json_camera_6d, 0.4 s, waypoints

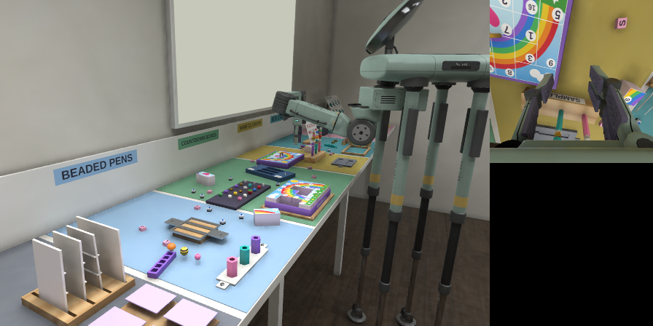R 295 -128 1896, -1 97 25, 27 -24 93, 54. Base. Camera 460, 1 -97 -26
{"arm": {"position": [0.295, -0.128, 1.896], "rotation": [-0.963, -0.072, 0.261, 0.271, -0.238, 0.933], "gripper": 0.054}, "base": [0.000, 0.000, 0.000]}

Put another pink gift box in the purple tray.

{"arm": {"position": [0.390, -0.147, 2.005], "rotation": [-0.829, -0.153, 0.537, 0.559, -0.210, 0.802], "gripper": 0.054}, "base": [0.000, 0.000, 0.000]}
